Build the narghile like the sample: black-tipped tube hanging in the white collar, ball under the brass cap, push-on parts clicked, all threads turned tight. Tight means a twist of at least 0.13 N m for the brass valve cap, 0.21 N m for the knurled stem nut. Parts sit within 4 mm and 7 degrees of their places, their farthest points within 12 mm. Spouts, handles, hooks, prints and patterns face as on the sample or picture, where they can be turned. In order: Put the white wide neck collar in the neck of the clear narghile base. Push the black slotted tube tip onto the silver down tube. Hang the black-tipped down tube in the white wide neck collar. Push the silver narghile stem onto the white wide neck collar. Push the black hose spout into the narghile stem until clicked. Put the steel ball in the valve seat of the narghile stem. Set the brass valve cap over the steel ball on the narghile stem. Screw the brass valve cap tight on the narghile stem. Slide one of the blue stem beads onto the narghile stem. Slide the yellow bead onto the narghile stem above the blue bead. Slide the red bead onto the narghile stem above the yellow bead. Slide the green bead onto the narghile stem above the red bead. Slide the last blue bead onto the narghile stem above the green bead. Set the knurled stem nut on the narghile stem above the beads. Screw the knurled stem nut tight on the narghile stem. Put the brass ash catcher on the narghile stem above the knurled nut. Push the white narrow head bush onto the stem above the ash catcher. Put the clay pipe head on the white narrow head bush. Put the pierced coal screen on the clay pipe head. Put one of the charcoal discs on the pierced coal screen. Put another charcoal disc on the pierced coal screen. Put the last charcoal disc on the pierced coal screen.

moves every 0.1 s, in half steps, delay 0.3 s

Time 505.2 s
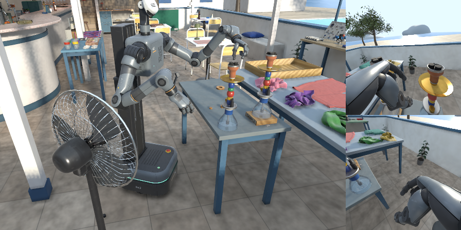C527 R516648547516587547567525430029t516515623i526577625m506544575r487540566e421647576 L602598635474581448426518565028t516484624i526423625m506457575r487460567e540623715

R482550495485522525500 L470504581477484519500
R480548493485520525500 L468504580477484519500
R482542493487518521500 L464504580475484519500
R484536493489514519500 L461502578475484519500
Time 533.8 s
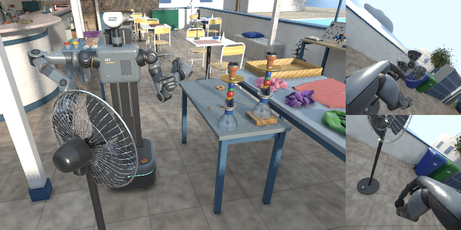C527 R349668552509600498482500402009t517528624i525562625m506545565r487542558e282595634 L480618576406517470470500595028t516484624i526423625m506457575r487460567e481675668

B505500529
L504500502 B507500538
R504500500 B508500545
B509500552
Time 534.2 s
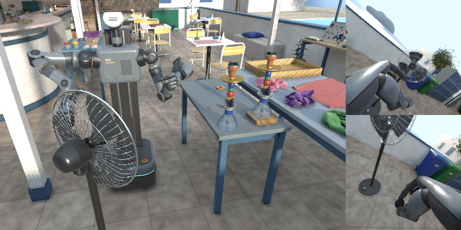C527 R354668549509600498485500401009t517528624i525562625m506545565r487542558e283595631 L484618578407517467466500594028t516484624i526423625m506457575r487460567e482675669

R502498500 B511501558
B512501564
L502500500 B513501569
B513501574
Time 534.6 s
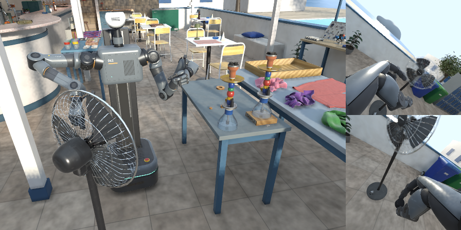C527 R375668540509600500499500400009t517528624i525562625m506545565r487542558e292596612 L500618587413517454453500588028t516484624i526423625m506457575r487460567e484675676

B514501578
B515501580
R502500500 B515501581
R502500500 B515501582
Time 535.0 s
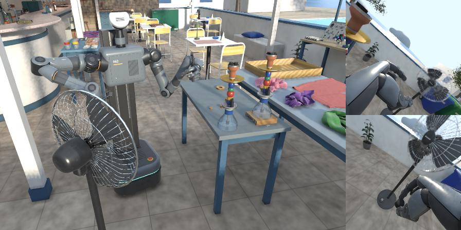C527 R408668532509600502521500402009t517528624i525562625m506545565r487542558e311595585 L520618605425517437436500576028t516484624i526423625m506457575r487460567e486675688

L500500502 B515501582
B515501580
B514501578
B513501574
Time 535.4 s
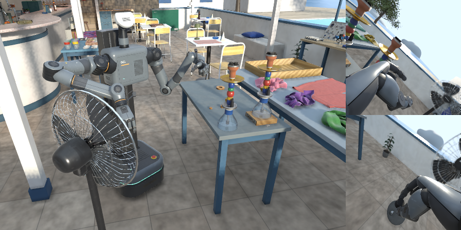C527 R448668532508600504544500410009t517528624i525562625m506545565r487542558e341596560 L538618630443517420419500558028t516484624i526423625m506457575r487460567e484675702

B513501570
B512501564
B511501558
R498500500 L500498498 B509501551
